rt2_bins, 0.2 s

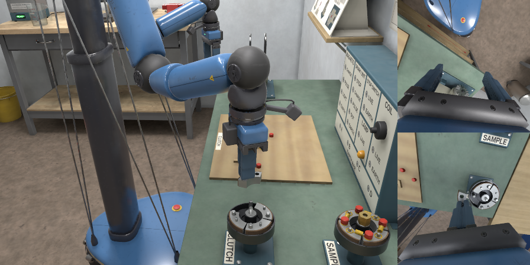R 425 -509 166, 0 1 -100, 36 -93 -1, 4. L 259 284 154, 0 0 -100, -44 90 0, 94. Base. Camera 438 -1113 593, -16 86 -48, 99 15 -5

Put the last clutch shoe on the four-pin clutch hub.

0 122 110 126 127 129 121 255 128 128 128 128 128 128 0 128 128 128
